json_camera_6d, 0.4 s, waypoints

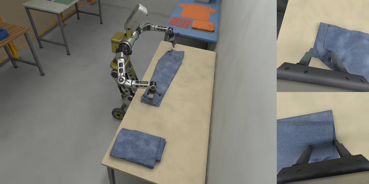R 124 84 1866, -4 69 72, -32 67 -67, 73. L 460 -600 2432, 34 73 59, -31 68 -67, 60. Base. Camera 2205, 4 -70 -72
{"right": {"position": [0.124, 0.084, 1.866], "rotation": [0.946, 0.260, -0.193, -0.320, 0.671, -0.668], "gripper": 0.073}, "left": {"position": [0.460, -0.600, 2.432], "rotation": [0.886, -0.045, -0.461, -0.312, 0.677, -0.667], "gripper": 0.060}, "base": [0.000, 0.000, 0.000]}

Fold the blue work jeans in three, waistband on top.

{"right": {"position": [0.124, 0.085, 1.867], "rotation": [0.946, 0.261, -0.192, -0.320, 0.668, -0.672], "gripper": 0.073}, "left": {"position": [0.454, -0.600, 2.428], "rotation": [0.871, -0.071, -0.486, -0.320, 0.669, -0.671], "gripper": 0.060}, "base": [0.000, 0.000, 0.000]}
